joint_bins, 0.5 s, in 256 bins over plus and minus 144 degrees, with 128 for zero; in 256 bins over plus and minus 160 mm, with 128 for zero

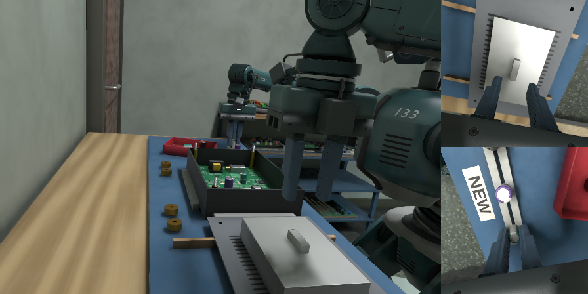R joints 121 72 -110 117 -77 96 133, 378 -329 41, -1 -1 -100, 100 1 -1, 15. L joints 134 52 -119 93 -64 97 126, 454 302 136, 0 1 -100, -100 -1 0, 34. Torso joints 250. Base. Camera 648 643 272, -22 -94 -24, -97 20 10

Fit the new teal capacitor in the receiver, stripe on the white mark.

132 127 127 127 131 130 128 0 128 128 128 128 128 128 128 80 126 128 128 128
